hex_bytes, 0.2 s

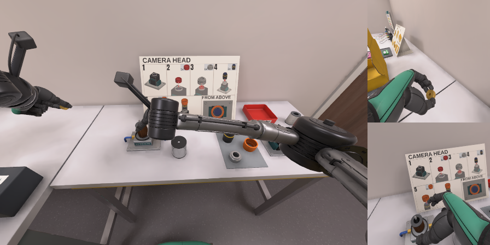R -118 290 327, -60 75 28, 43 1 90, 84, tips 15 -3 124, 24 97 126, 6 97 126, -10 40 66, -21 39 60. L -388 242 342, 14 81 57, 97 0 -23, 18, tips 15 -31 124, 24 -63 125, 6 -64 125, -10 -43 56, -22 -42 51. Base. Head -2 34. Camera 428, 0 68 73, 100 0 0

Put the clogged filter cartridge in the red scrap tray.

7FD7FC7FF8078097F31FF800800800800800800800800800800800800800800800800800800800800800F8C800800800800800800800800800800800800800800800800800800800800
